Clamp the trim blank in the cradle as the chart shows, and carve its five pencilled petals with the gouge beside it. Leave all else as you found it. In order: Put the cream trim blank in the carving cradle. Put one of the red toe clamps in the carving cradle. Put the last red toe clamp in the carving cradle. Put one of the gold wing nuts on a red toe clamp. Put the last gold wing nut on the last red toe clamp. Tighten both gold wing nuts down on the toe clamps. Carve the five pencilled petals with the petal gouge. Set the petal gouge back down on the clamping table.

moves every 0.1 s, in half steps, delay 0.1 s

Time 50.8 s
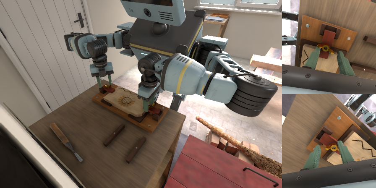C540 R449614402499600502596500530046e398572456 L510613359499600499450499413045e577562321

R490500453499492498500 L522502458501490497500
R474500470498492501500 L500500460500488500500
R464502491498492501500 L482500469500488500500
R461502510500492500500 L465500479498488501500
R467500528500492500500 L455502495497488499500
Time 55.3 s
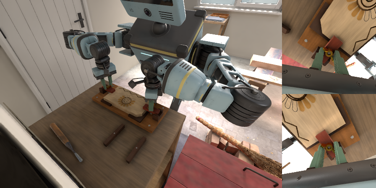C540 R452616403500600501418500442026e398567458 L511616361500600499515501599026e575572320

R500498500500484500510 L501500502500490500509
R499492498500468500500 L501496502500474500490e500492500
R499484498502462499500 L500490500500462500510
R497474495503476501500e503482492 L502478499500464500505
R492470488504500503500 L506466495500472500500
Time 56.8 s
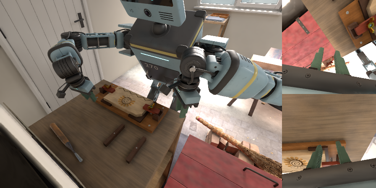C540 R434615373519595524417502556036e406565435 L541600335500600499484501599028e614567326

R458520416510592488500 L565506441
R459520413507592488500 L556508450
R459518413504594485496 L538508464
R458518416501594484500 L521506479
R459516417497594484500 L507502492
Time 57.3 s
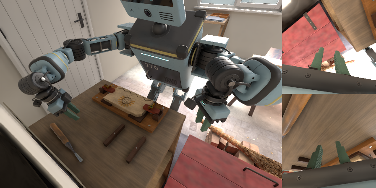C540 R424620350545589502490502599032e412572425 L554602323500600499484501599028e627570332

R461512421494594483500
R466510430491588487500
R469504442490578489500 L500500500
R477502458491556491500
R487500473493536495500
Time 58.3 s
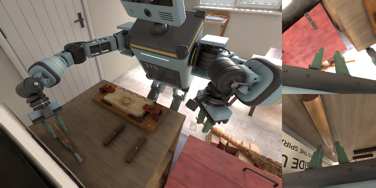C540 R414622331542581459566504575032e409576429 L554602323500600499484501599028e627570332

R516518483
R521522479
R521524479
R516522483
R509516491
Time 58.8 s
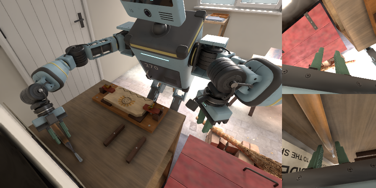C540 R419628326542581459566505575032e413579424 L554602323500600499484501599028e627570332

R504510496
hold
R502502499
R502502499500500500468
hold
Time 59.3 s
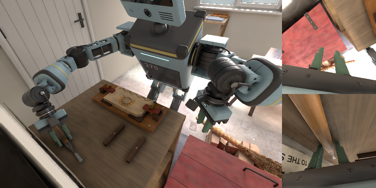C540 R420629326541581459566505575028e413580424 L554602323500600499484501599028e627570332

hold
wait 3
R500494500
R501486502
R506470513498498501500
R514456529500494500500
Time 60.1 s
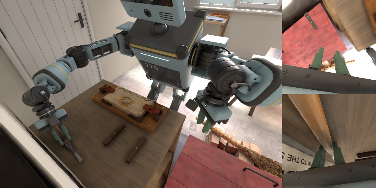C540 R420627326542581459566505575021e412578426 L554602323500600499484501599028e627570332

R524442553500482500500e470462544
R535436572503468501500
R540440585504448503500
R542450591504430503500
R539460588504418504500
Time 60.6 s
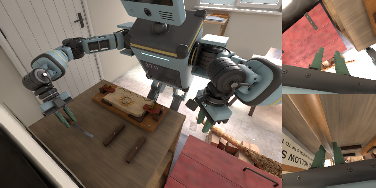C540 R428613344550582473540505591021e405570436 L554602323500600499484501599028e627570332

R536468583504410504500
R530476574503406505500
R523480565503406505500
R517484556501406506500
R514488551498406505500e521474470
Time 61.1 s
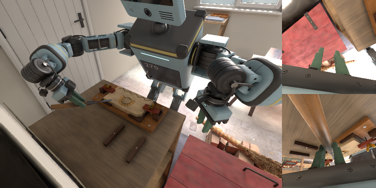C540 R436605364549585518460504592021e409567430 L554602323500600499484501599028e627570332

R512490547498406505500e521452479 Le499502498
R508490543497406504500e523436484
R502492537497408504500e527424491
R502494532495408503500e529420495
R501494529494408501500e521436503
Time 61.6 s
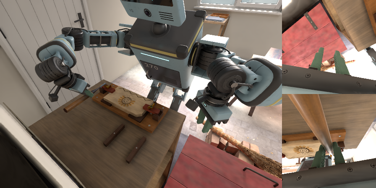C540 R438604375517588545404503529021e415550426 L554602323500600499484501599028e627570332

R500496527494408501500e509462509
R502498521495408498500e499482512
R502496517495406498500e495488513
R501496515496408496500e490490521
R502498513496410496500e485494528
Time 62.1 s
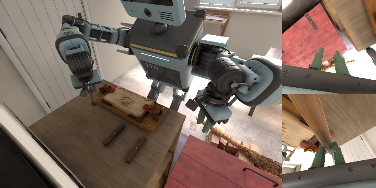C540 R438603381479590537416503446021e415544430 L554602323500600499484501599028e627570332

R504498509495408494500e482496531
R506500508496408493500e479500535
R506500508499408494500e477498540
R508502507499408494500
R508500507499410494500
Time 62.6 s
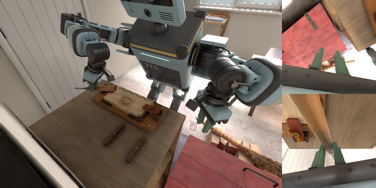C540 R439603384463593508486503401021e410543440 L554601323500600499484501599028e627570332

R510502506501410493500
R510502506503408492500
R510502506504408494500
R512502507504408494500
R512502507504408496500
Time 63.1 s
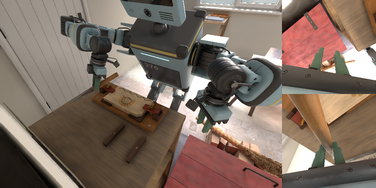C540 R442603386475595481565502424021e402550454 L554602323500600499484501599028e627570332

R511502508507408496500
R511504508507410496500
R511504508505416497500e489522532
R509502509505426497500e493512526
R507500505504444498500
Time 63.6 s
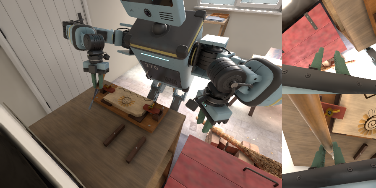C540 R445604388498597474600501495021e398556463 L554602323500600499484501599028e627570332

R504500504502464499500
R502502504502482499500
hold
hold
hold
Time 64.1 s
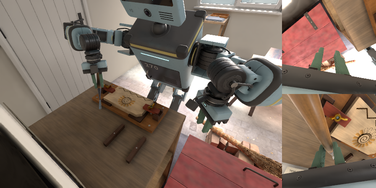C540 R445604389505597476598500519021e398558465 L554602323500600499484501599028e627570332

B496500500
B486501500
B471503500
B456505501
B446506501
B443506501
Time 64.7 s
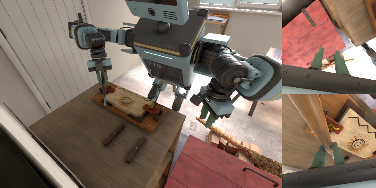C540 R454605399505597476598500519021e409558477 L564602333500600499484501599028e638570345

B444506500
B450505500
R499500498 B461504501
B476503501
hold
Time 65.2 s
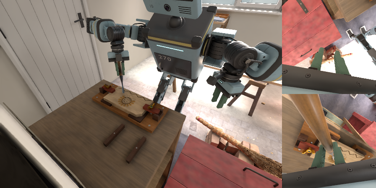C540 R472604420504597476598500519021e425558495 L582601354500600499483501599028e654570364

hold
hold
hold
hold
hold
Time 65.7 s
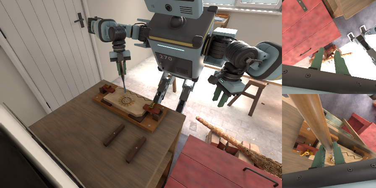C540 R472604419505597476598500519021e425558495 L582602354500600499483501599028e654570364

hold
hold
hold
R502512504
R503524505503502501500
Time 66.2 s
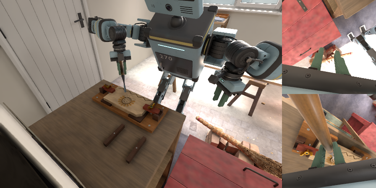C540 R472605419505597476598500519021e425558495 L582602354500600499483501599028e654570364

R502526504
R503522501
R502514495
R501506488
R502504481
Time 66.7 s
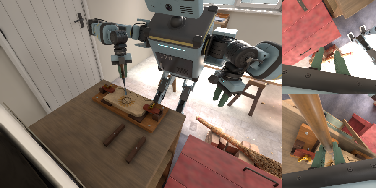C540 R473610420504597477598500518021e424560494 L582601354500600499483501599028e654570364

R504502476
R504504471
R504504467
R503504470
R503504474
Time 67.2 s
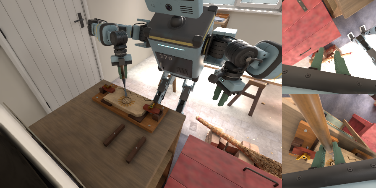C540 R473610416504598478598500518021e425560489 L582601354500600499483501599028e654570364

hold
R501506484
hold
hold
R501502493500502500500
R502498499
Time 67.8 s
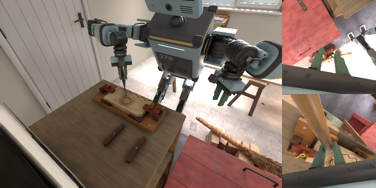C540 R473610415504598479598500518021e425560488 L582601354500600499483501599028e654570364

R504492507500502500500
R509488513500506500500
R525490514500518500500e504480496
R540494514502530499500
R549496509502536499500
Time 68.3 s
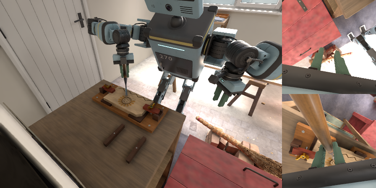C540 R478608418501598479600500505021e426556487 L582602354500600499483501599028e654570364

R550498507500536500500
R546502507500532500500
R537506506500526500500
R520510504500514500500
R505512497
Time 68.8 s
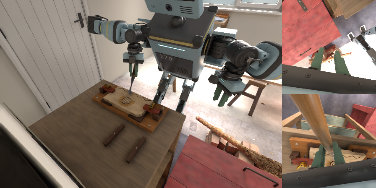C540 R489609420495598479598501479021e430553478 L582602354500600499483501599028e654570364

R498510492
R496506488
R496504482
R493504477
R490504471
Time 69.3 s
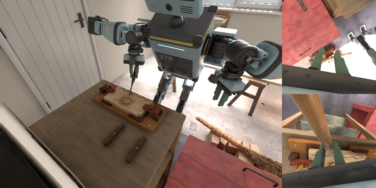C540 R488610418495598480598501480021e430554477 L582601354500600499483501599028e654570364

R489506470
R490506471498502501500
R492506475e505496491
R494506478
hold
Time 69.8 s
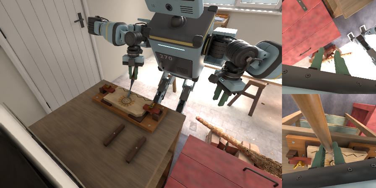C540 R488610415495598481598501479021e431553475 L582601354500600499483501599028e654570364

R495506485497500499500
hold
hold
R496502493
R497500499500500500500
R503494505500502500500
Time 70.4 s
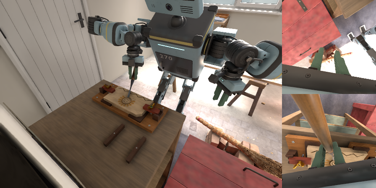C540 R488610415496598481598500479021e431553475 L582601354500600499483501599028e654570364

R512490510500508500500
R529490504499518498500
R542494495500530500500
R548498490500536500500
R549500487500536500500e538476446
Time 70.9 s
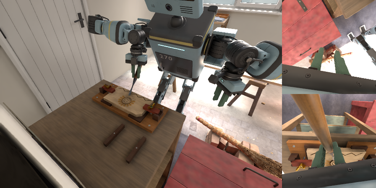C540 R494608415492598482593500463021e436550467 L582601354500600499483501599028e654570364

R542502490502532499500e537478453
R534504492502526499500
R518508496499514498500
R505514497
R495512494
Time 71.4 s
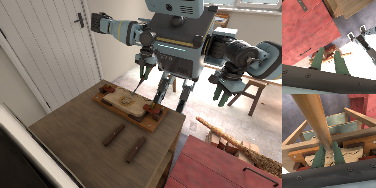C540 R503609413489598484582500443021e442547459 L582602354500600499483501599028e654570364

R490506489
R486504485
R483504479
R480506477
R478506473
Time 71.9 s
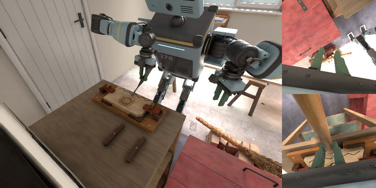C540 R502610412490598485583500444021e441548460 L582601354500600499483501599028e654570364

R479506475
R480506478
hold
hold
hold
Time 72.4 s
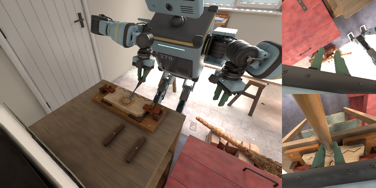C540 R500610409490598485583500444021e441549460 L582601354500600499483501599028e654570364

R493504495
R499500498501502502500
R506494504503504501500
R515490504502506499500
R526490494500518500500
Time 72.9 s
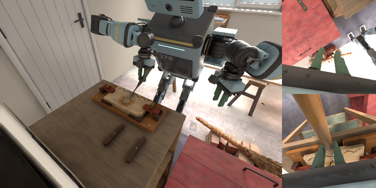C540 R501609410490598486581500442021e442548459 L582602354500600499483501599028e654570364

R538494481500530500500e540482460
R544498472500536500500e549480454
R542500468500536500500
R536502473500532500500
R526506480500526500500
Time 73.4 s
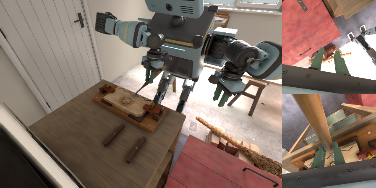C540 R512608404485598490560501420021e453544448 L582602354500600499483501599028e654570364

R514510488499514498500
R502512495
R492510497
R486506494500500500500
R479504490
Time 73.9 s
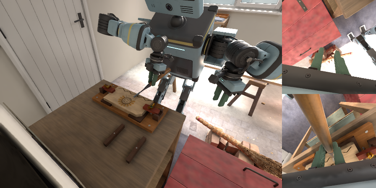C540 R513610402485598490555500416021e455545446 L582601354500600499483501599028e654570364

R476504487
R471506486
R467506483
R468506485
R473506486
